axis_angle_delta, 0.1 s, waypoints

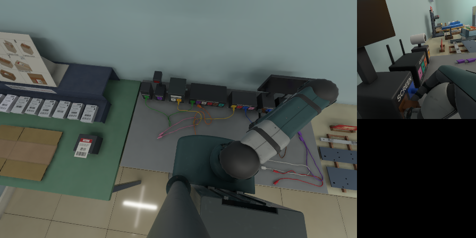R 464 -343 46, 80 -2 -60, -1 -100 1, 5, tips 15 32 124, 16 60 125, 6 45 63. Base. Head 9 69. Camera -6 181 903, 36 5 -93, 15 -99 0

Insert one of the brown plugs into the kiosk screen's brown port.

position: 0.5 -0.1 -0.1; rotation: -0.59 -0.01 -0.81 0.1; gripper: 0.0; thumb: 0.5 3.1 -1.4; index: 0.6 -3.1 -1.6; middle: 0.0 0.0 0.0
base: 0.0 0.0 0.0
